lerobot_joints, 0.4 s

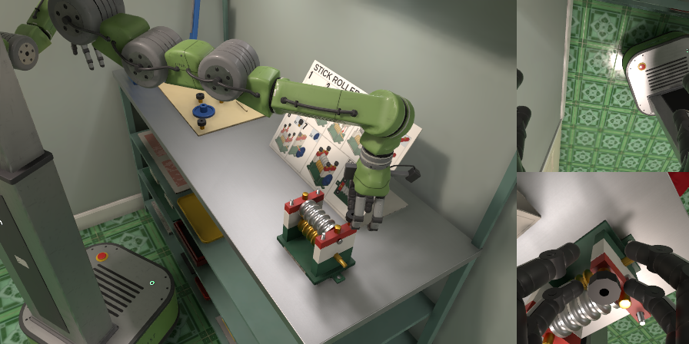R joints 84 64 15 13 143 113 -146, 144 -825 159, 0 1 -100, -91 -41 0, 36, tips 18 -26 147, 18 26 147, -18 26 146, -18 -26 147. L joints 10 -37 92 63 75 -164 132, 418 256 162, 0 0 -100, -38 -92 0, 126, tips 18 74 147, 18 -74 147, -18 -74 147, -18 74 147. Torso joints 716. Base. Camera -535 -936 809, 68 36 -63, 48 -88 2
{"right_j1.pos": 84.2, "right_j2.pos": 64.4, "right_j3.pos": 15.5, "right_j4.pos": 12.6, "right_j5.pos": 142.7, "right_j6.pos": 113.4, "right_j7.pos": -145.6, "right_grip.pos": 29, "right_thumb_x.pos": 18.3, "right_thumb_y.pos": -26.1, "right_thumb_z.pos": 146.8, "right_index_x.pos": 18.4, "right_index_y.pos": 26.3, "right_index_z.pos": 146.8, "right_middle_x.pos": -18.4, "right_middle_y.pos": 26.4, "right_middle_z.pos": 146.5, "right_ring_x.pos": -18.4, "right_ring_y.pos": -26.1, "right_ring_z.pos": 146.5, "left_j1.pos": 10.2, "left_j2.pos": -37.2, "left_j3.pos": 92.1, "left_j4.pos": 63.2, "left_j5.pos": 74.6, "left_j6.pos": -164.3, "left_j7.pos": 131.9, "left_grip.pos": 100, "left_thumb_x.pos": 18.4, "left_thumb_y.pos": 74.0, "left_thumb_z.pos": 146.6, "left_index_x.pos": 18.4, "left_index_y.pos": -74.1, "left_index_z.pos": 146.5, "left_middle_x.pos": -18.4, "left_middle_y.pos": -74.1, "left_middle_z.pos": 146.5, "left_ring_x.pos": -18.4, "left_ring_y.pos": 74.1, "left_ring_z.pos": 146.5, "t1.pos": 715.9, "forward.pos": 0.0, "left.pos": 0.0, "turn_left.pos": 0.0}

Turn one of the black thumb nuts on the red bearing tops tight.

{"right_j1.pos": 84.2, "right_j2.pos": 63.1, "right_j3.pos": 17.8, "right_j4.pos": 11.7, "right_j5.pos": 143.1, "right_j6.pos": 113.1, "right_j7.pos": -152.0, "right_grip.pos": 29, "right_thumb_x.pos": 18.3, "right_thumb_y.pos": -26.1, "right_thumb_z.pos": 146.8, "right_index_x.pos": 18.4, "right_index_y.pos": 26.0, "right_index_z.pos": 146.7, "right_middle_x.pos": -18.4, "right_middle_y.pos": 26.8, "right_middle_z.pos": 146.5, "right_ring_x.pos": -18.4, "right_ring_y.pos": -26.4, "right_ring_z.pos": 146.6, "left_j1.pos": 10.2, "left_j2.pos": -37.2, "left_j3.pos": 92.1, "left_j4.pos": 63.2, "left_j5.pos": 74.6, "left_j6.pos": -164.3, "left_j7.pos": 131.9, "left_grip.pos": 100, "left_thumb_x.pos": 18.4, "left_thumb_y.pos": 74.0, "left_thumb_z.pos": 146.6, "left_index_x.pos": 18.4, "left_index_y.pos": -74.1, "left_index_z.pos": 146.5, "left_middle_x.pos": -18.4, "left_middle_y.pos": -74.1, "left_middle_z.pos": 146.5, "left_ring_x.pos": -18.4, "left_ring_y.pos": 74.1, "left_ring_z.pos": 146.5, "t1.pos": 715.9, "forward.pos": -0.2, "left.pos": -0.1, "turn_left.pos": 0.0}
